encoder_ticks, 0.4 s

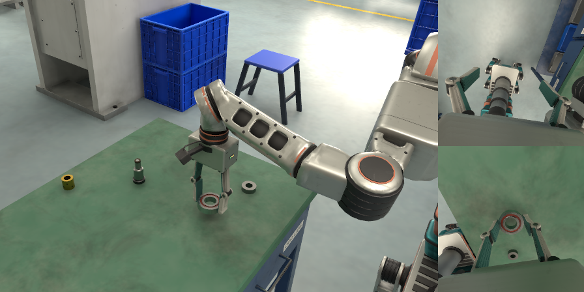R joints 78 -5 83 105 60 122 41, 397 -623 56, 1 -1 -100, 0 -100 1, 61. L joints 115 9 -83 95 -106 121 -133, 419 -15 302, 0 0 -100, 0 -100 0, 144. Torso joints 297. Camera 1029 -204 718, -70 -45 -56, -56 83 5
2934,1989,2993,3238,2729,3432,2509,61,3360,2152,1100,3126,838,3425,540,144,297

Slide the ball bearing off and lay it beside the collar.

2950,1942,3064,3265,2784,3329,2570,51,3360,2153,1101,3128,838,3425,541,144,297
